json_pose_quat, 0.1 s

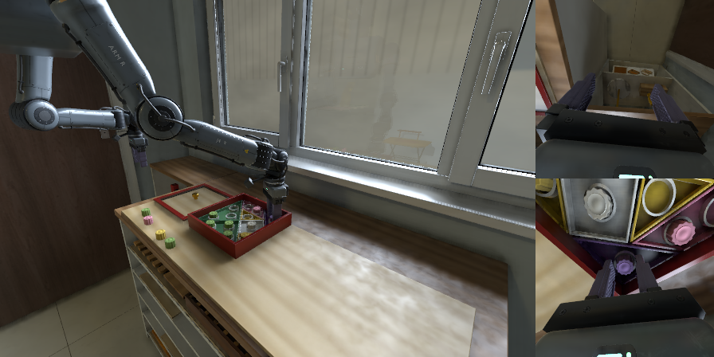R 494 -360 787, 0 0 -100, 36 93 0, 37. L 270 360 870, 0 0 -100, 0 100 0, 94. Base. Camera -25 -904 1206, 63 70 -35, 74 -67 1
{"right": {"position": [0.494, -0.360, 0.787], "rotation": [0.002, -0.182, -0.983, 0.000], "gripper": 0.037}, "left": {"position": [0.270, 0.360, 0.870], "rotation": [0.000, 0.000, -1.000, 0.000], "gripper": 0.094}, "base": [0.000, 0.000, 0.000]}

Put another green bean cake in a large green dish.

{"right": {"position": [0.494, -0.359, 0.800], "rotation": [0.001, -0.182, -0.983, -0.001]}}
